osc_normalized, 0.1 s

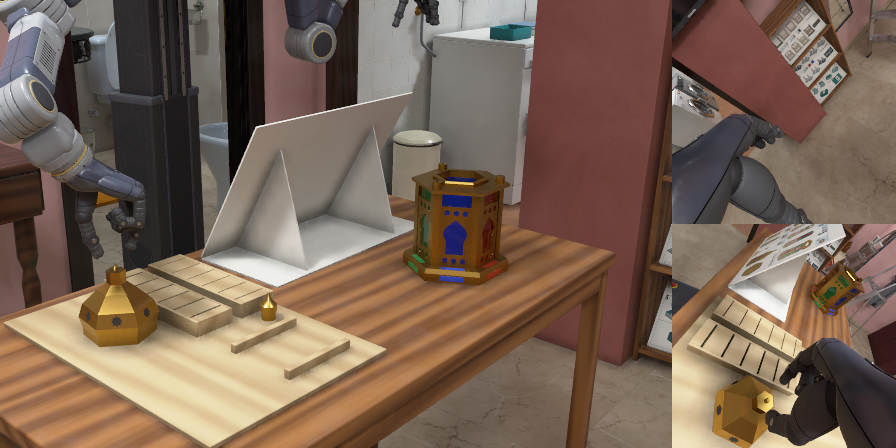R 259 -557 142, 0 0 -100, 38 93 0, 20, tips 15 22 124, 15 71 125, 6 43 74, -10 40 66, -22 39 59. L 244 547 355, 0 0 -100, -50 -86 0, 96, tips 15 12 123, 21 -106 124, 4 -106 125, -13 -107 122, -28 -104 102. Base. Camera 1036 -1378 553, -44 84 -33, 88 47 1

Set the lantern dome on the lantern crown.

[-0.003, -0.001, -0.037, 0.000, 0.000, 0.000, 0.58, 0.000, 0.000, 0.000, 0.000, 0.000, 0.000, 0.000, 0.000, 0.000, 0.000, 0.000, 0.000, 0.000, 0.000, 0.000, 0.000, 0.000, 0.000, 0.000, 0.000, 0.000, -1.00, 0.000, 0.000, 0.000, 0.000, 0.000, 0.000, 0.000, 0.000, 0.000, 0.000, 0.000, 0.000, 0.000, 0.000, 0.000, 0.000, 0.000, 0.000]
